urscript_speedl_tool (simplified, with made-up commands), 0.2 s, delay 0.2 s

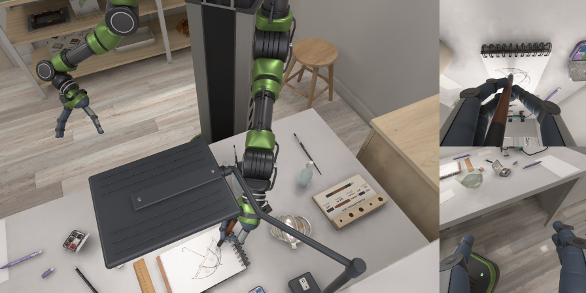R -527 828 702, 7 67 -74, -100 3 -7, 126, tips 0 -75 146, 12 74 147, -12 74 147. L -1 829 311, -47 85 -24, 35 -7 -93, 0, tips 0 5 145, 12 -15 147, -12 -1 144. Base. Camera 922, -2 80 60, 100 3 0

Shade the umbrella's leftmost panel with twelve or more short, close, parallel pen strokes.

right: speedl(in_tool([0.000, 0.000, 0.000, 0.00, 0.00, 0.00]), a=5)
right: rq_move(0)
right: set_thumb([0.000, 0.000, 0.000])
right: set_index([0.000, 0.000, 0.000])
right: set_middle([0.000, 0.000, 0.000])
left: speedl(in_tool([0.043, -0.017, -0.021, 0.00, 0.00, 0.00]), a=5)
left: rq_move(254)
left: set_thumb([0.000, 0.000, 0.000])
left: set_index([0.000, 0.000, 0.000])
left: set_middle([0.000, 0.000, 0.000])
set_base([0.000, 0.000, 0.00])
